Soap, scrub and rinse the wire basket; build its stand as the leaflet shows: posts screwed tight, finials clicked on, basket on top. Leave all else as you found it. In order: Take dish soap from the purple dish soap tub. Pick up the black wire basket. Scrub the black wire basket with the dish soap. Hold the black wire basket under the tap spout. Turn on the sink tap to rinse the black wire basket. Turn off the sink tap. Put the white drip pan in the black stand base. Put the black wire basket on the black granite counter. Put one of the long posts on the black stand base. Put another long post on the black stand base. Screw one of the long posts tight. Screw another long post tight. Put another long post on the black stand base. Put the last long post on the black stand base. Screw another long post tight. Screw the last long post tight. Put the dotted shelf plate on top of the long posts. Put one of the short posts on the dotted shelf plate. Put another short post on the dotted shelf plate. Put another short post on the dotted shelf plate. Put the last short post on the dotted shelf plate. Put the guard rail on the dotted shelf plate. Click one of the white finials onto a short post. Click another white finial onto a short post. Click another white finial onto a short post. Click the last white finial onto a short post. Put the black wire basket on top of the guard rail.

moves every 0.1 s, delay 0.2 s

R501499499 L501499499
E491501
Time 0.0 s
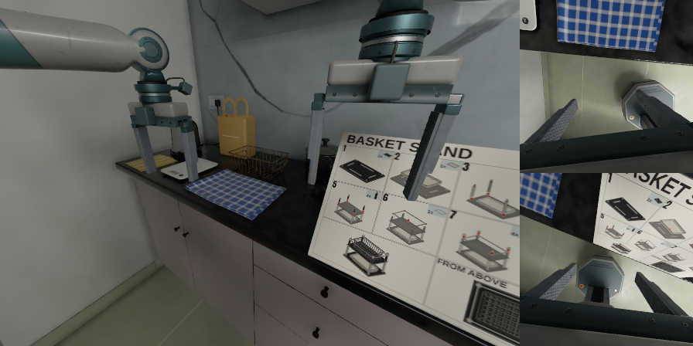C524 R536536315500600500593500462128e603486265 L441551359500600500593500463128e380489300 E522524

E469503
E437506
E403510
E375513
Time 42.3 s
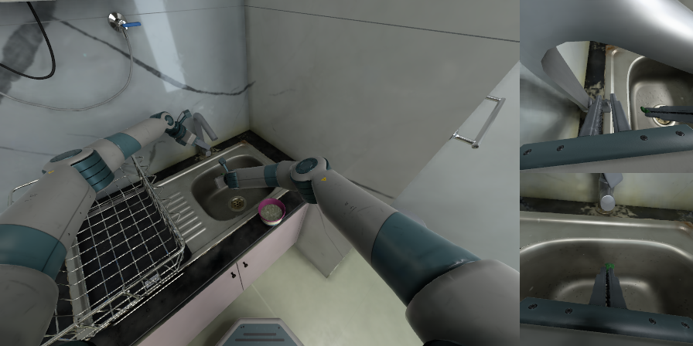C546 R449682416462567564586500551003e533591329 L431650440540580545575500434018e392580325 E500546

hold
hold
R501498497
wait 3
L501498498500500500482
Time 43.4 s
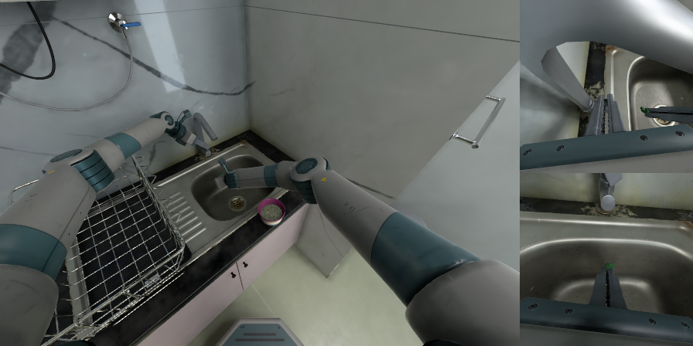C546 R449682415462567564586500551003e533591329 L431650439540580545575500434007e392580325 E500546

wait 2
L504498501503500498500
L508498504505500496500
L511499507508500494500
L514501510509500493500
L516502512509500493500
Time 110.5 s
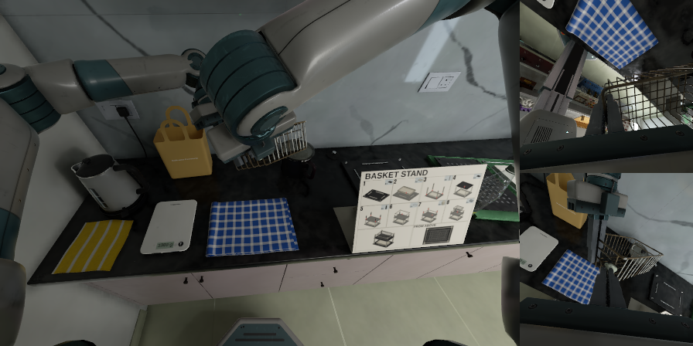C546 R494572337503576564588468535003e567491320 L485590345543575450557521579005e389536327 E500546

R477526518
R485515509
R501501500501499500500 L502497498500500499500
R516490493e518492495
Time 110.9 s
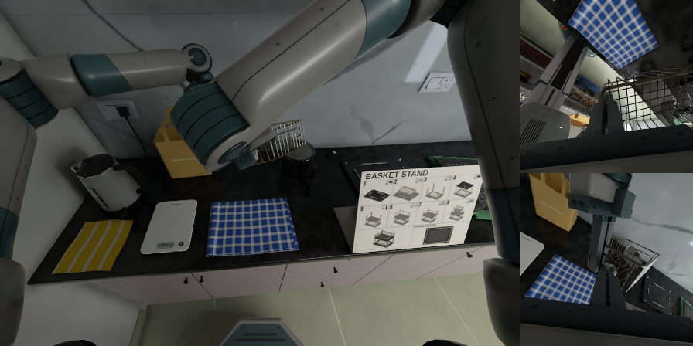C546 R489579343510572569588461528003e554495323 L487589345543576451553523582005e390534327 E500546

R521487491
R511494495
R497503502
R485511507
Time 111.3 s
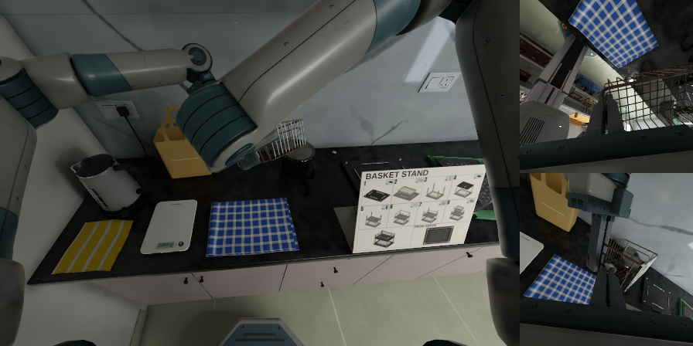C546 R492576341509571570587461529003e558492321 L487588345544575451552524582005e389534327 E500546

R483513508
R493506503
R507496497
R518488492
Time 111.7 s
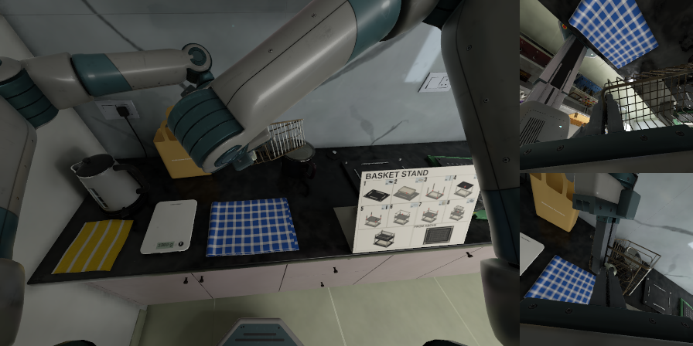C546 R488580343510571569587460528003e554495322 L487588345544575451552524582005e390534327 E500546

R522486491500500501500
R511494495
R497503501
R485511506
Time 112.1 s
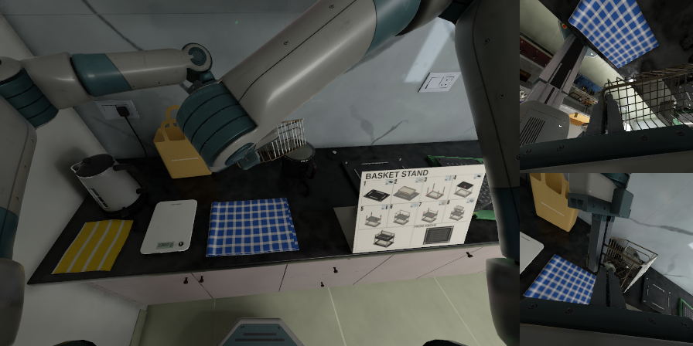C546 R493576341509571570588461529003e558493321 L487588345544575451552523582005e389534327 E500546

R482512507
R493505503
R507496497
R519488492
